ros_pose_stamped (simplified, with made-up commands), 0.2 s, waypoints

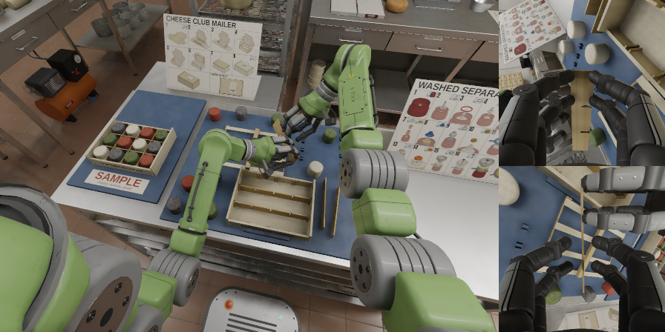R 615 -16 158, -25 43 -87, -44 75 50, 24, tips 18 -20 147, 18 20 146, -18 20 147, -18 -20 146. L 545 -19 134, 43 -75 -50, -25 43 -87, 16, tips 18 15 146, 18 -17 146, -18 -17 146, -18 18 146. Base. Head 12 56. Camera 104 15 707, 54 12 -83, 21 -98 0
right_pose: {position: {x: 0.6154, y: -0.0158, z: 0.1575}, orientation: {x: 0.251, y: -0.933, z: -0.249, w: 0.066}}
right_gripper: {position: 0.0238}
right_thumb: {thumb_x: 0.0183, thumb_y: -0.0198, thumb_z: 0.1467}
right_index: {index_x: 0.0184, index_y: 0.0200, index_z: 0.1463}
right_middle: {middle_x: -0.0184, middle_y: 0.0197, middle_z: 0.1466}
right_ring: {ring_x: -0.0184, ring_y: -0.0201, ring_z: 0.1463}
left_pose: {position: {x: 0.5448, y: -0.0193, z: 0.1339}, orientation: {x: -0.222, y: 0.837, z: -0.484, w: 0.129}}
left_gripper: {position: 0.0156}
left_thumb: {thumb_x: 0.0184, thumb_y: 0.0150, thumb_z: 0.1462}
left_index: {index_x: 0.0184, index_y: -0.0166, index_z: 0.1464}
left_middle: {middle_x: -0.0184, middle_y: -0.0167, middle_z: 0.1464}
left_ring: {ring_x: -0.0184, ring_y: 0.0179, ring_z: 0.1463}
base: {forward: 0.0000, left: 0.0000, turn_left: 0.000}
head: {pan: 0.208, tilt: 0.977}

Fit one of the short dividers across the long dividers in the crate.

right_pose: {position: {x: 0.6112, y: -0.0074, z: 0.1416}, orientation: {x: 0.251, y: -0.933, z: -0.249, w: 0.064}}
right_gripper: {position: 0.0237}
right_thumb: {thumb_x: 0.0183, thumb_y: -0.0198, thumb_z: 0.1460}
right_index: {index_x: 0.0184, index_y: 0.0201, index_z: 0.1463}
right_middle: {middle_x: -0.0184, middle_y: 0.0198, middle_z: 0.1465}
right_ring: {ring_x: -0.0184, ring_y: -0.0202, ring_z: 0.1463}
left_gripper: {position: 0.0007}
left_thumb: {thumb_x: 0.0184, thumb_y: 0.0072, thumb_z: 0.1433}
left_index: {index_x: 0.0184, index_y: -0.0042, index_z: 0.1419}
left_middle: {middle_x: -0.0184, middle_y: -0.0037, middle_z: 0.1419}
left_ring: {ring_x: -0.0184, ring_y: 0.0049, ring_z: 0.1417}
base: {forward: 0.0001, left: 0.0001, turn_left: 0.000}
head: {pan: 0.211, tilt: 0.977}
